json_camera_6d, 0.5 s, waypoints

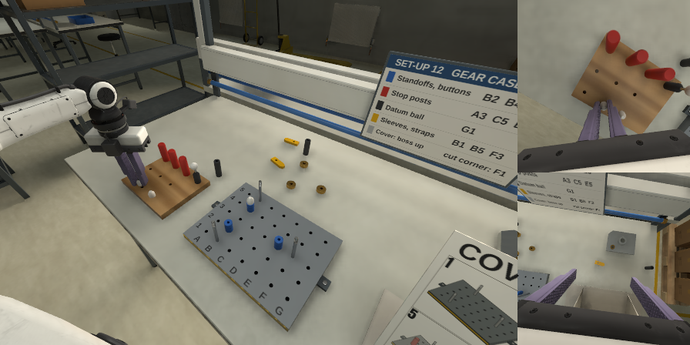R 446 50 229, 19 55 81, 77 43 -47, 128. L -345 23 652, 0 74 67, 100 0 0, 16. Base. Camera 500, 0 -74 -67
{"right": {"position": [0.446, 0.050, 0.229], "rotation": [0.607, -0.715, 0.347, 0.772, 0.426, -0.473], "gripper": 0.128}, "left": {"position": [-0.345, 0.023, 0.652], "rotation": [-0.006, -0.673, 0.740, 1.000, -0.004, 0.005], "gripper": 0.016}, "base": [0.000, 0.000, 0.000]}

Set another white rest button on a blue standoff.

{"right": {"position": [0.446, 0.050, 0.228], "rotation": [0.607, -0.715, 0.347, 0.772, 0.426, -0.473], "gripper": 0.128}, "left": {"position": [-0.266, 0.023, 0.599], "rotation": [-0.005, -0.669, 0.743, 1.000, -0.004, 0.004], "gripper": 0.000}, "base": [-0.001, 0.000, 0.000]}
